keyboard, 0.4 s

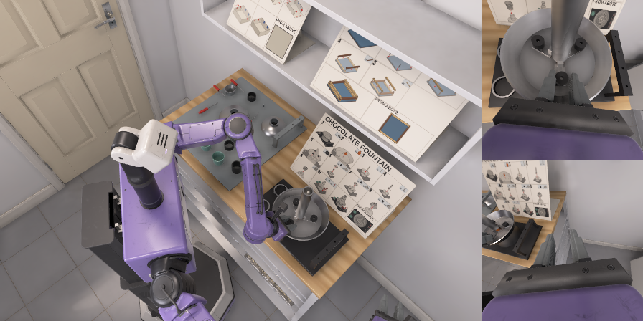R 429 1069 185, 40 53 75, 89 0 -46, 31. L 178 1210 488, 61 69 38, 52 0 -85, 28. Base. Camera 1325, 0 85 53, 100 0 0

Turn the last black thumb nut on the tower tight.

L> a13 w1 x1
